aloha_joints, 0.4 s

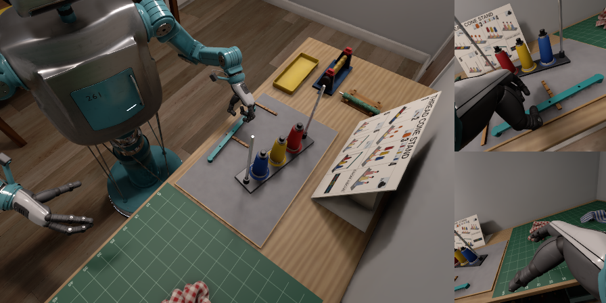R joints 5 64 2 132 75 -40 64, 448 -205 209, 10 86 -50, 99 -12 0, 96, tips 15 -12 123, 21 106 124, 4 106 125. L joints -16 28 32 136 46 -78 29, 368 364 62, 12 -35 -93, -94 -33 0, 17, tips 17 -24 106, 17 -69 108, 6 -43 74. Torso joints 285. Base. Camera 878 -73 860, -44 33 -84, 59 81 1
[-0.274, 0.492, 0.557, 2.372, 0.808, -1.362, 0.499, 0.18, 0.017, -0.024, 0.106, 0.017, -0.069, 0.108, 0.006, -0.043, 0.074, 0.084, 1.113, 0.030, 2.301, 1.306, -0.691, 1.124, 1.00, 0.015, -0.012, 0.123, 0.021, 0.106, 0.124, 0.004, 0.106, 0.125, 0.285, 0.000, 0.000, 0.000]

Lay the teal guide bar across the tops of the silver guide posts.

[-0.266, 0.440, 0.450, 2.350, 0.700, -1.305, 0.499, 0.18, 0.017, -0.024, 0.106, 0.017, -0.069, 0.108, 0.006, -0.043, 0.075, 0.083, 1.113, 0.030, 2.302, 1.306, -0.691, 1.123, 1.00, 0.015, -0.012, 0.123, 0.021, 0.106, 0.124, 0.004, 0.106, 0.125, 0.285, 0.000, 0.000, 0.000]
